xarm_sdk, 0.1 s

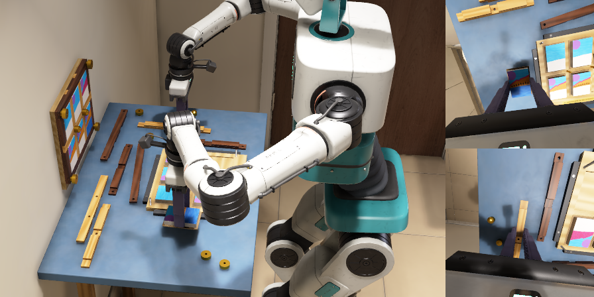R 452 -238 22, 0 0 -100, 3 100 0, 19. L 387 197 69, 0 0 -100, -4 -100 0, 54. Base. Camera 174 1424 1207, 8 -79 -60, -99 -11 1
right.set_servo_cartesian([452.4, -238.2, 22.2, -179.8, -0.1, 178.5])
right.set_gripper_position(125)
left.set_servo_cartesian([386.8, 196.8, 68.6, 179.9, -0.3, -2.3])
left.set_gripper_position(357)
base.move(0.0, 0.0, 0.0)

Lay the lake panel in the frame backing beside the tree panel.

right.set_servo_cartesian([452.4, -238.2, 22.1, -179.8, -0.1, 178.5])
right.set_gripper_position(58)
left.set_servo_cartesian([380.0, 162.0, 72.9, 180.1, 0.1, -2.0])
left.set_gripper_position(292)
